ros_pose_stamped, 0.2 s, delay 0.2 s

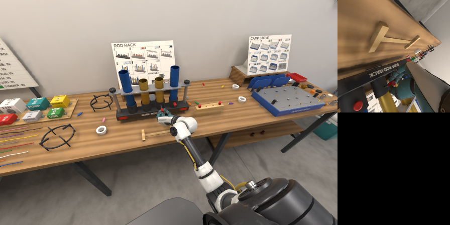R 593 -283 114, 97 -23 1, 20 80 -57, 9, tips 14 35 124, 24 57 125, 6 60 125, -10 40 57, -22 42 50. Base. Head -28 42. Camera 83 -43 649, 63 -35 -70, -47 -88 2
pose: {position: {x: 0.5935, y: -0.2832, z: 0.1136}, orientation: {x: -0.130, y: 0.692, z: -0.289, w: 0.649}}
gripper: {position: 0.0087}
thumb: {thumb_x: 0.0145, thumb_y: 0.0352, thumb_z: 0.1242}
index: {index_x: 0.0243, index_y: 0.0575, index_z: 0.1252}
middle: {middle_x: 0.0058, middle_y: 0.0603, middle_z: 0.1250}
ring: {ring_x: -0.0097, ring_y: 0.0397, ring_z: 0.0569}
little: {little_x: -0.0218, little_y: 0.0416, little_z: 0.0505}
base: {forward: 0.0000, left: 0.0000, turn_left: 0.000}
head: {pan: -0.487, tilt: 0.733}

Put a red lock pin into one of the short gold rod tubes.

pose: {position: {x: 0.6040, y: -0.2865, z: 0.1136}, orientation: {x: -0.130, y: 0.692, z: -0.289, w: 0.649}}
gripper: {position: 0.0000}
thumb: {thumb_x: 0.0169, thumb_y: 0.0504, thumb_z: 0.1190}
index: {index_x: 0.0218, index_y: 0.0496, index_z: 0.1226}
middle: {middle_x: 0.0055, middle_y: 0.0520, middle_z: 0.1211}
ring: {ring_x: -0.0098, ring_y: 0.0396, ring_z: 0.0571}
little: {little_x: -0.0211, little_y: 0.0408, little_z: 0.0512}
base: {forward: -0.0001, left: 0.0000, turn_left: 0.000}
